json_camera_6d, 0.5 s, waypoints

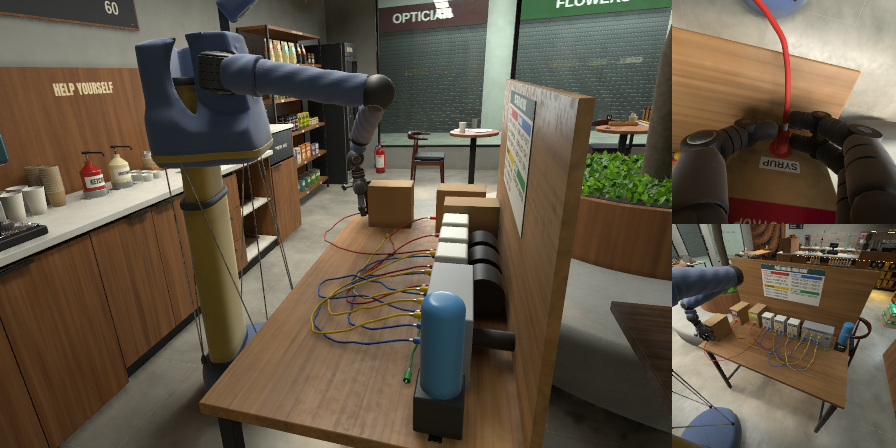R 134 -44 1883, 18 94 29, 16 -32 93, 11, tips 0 -19 159, 15 13 161, -15 17 160. Base. Camera 637, -5 -94 -34
{"arm": {"position": [0.134, -0.044, 1.883], "rotation": [-0.970, 0.123, 0.209, 0.161, -0.317, 0.935], "gripper": 0.011, "thumb": [0.000, -0.019, 0.159], "index": [0.015, 0.013, 0.161], "middle": [-0.015, 0.017, 0.160]}, "base": [0.000, 0.000, 0.000]}

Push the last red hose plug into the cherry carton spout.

{"arm": {"position": [0.134, -0.044, 1.883], "rotation": [-0.970, 0.122, 0.209, 0.161, -0.317, 0.935], "gripper": 0.000, "thumb": [0.000, -0.007, 0.153], "index": [0.015, 0.004, 0.156], "middle": [-0.015, 0.008, 0.156]}, "base": [0.000, 0.000, 0.000]}
